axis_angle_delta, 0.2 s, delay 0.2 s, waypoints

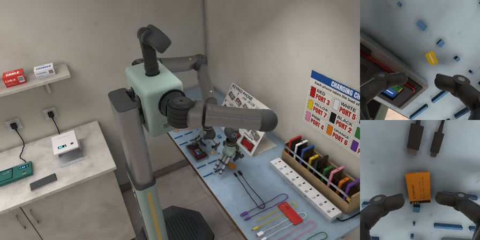R 373 -156 881, -1 1 -100, -98 -21 1, 38, tips 0 -29 129, 23 103 129, 0 27 131, -23 100 131. L 328 13 895, 1 1 -100, 60 -80 -1, 33, tips 0 28 128, 23 -103 129, 0 -23 131, -23 -102 129. Base. Camera -286 -1141 2066, 29 75 -59, 90 -43 -10

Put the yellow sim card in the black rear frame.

right position: 0.0 0.0 0.0; rotation: -0.26 -0.06 -0.97 0.7; gripper: 3.8; thumb: 0.0 -0.1 0.0; index: 0.0 0.0 0.0; middle: 0.0 0.0 0.0; ring: 0.0 0.3 -0.3
left position: 1.1 -0.5 -0.4; rotation: 0.01 0.01 -1.00 34.9; gripper: 2.8; thumb: 0.0 -0.4 0.0; index: 0.0 0.2 0.2; middle: 0.0 0.5 -0.1; ring: 0.0 0.0 0.0
base: 0.0 0.0 0.0
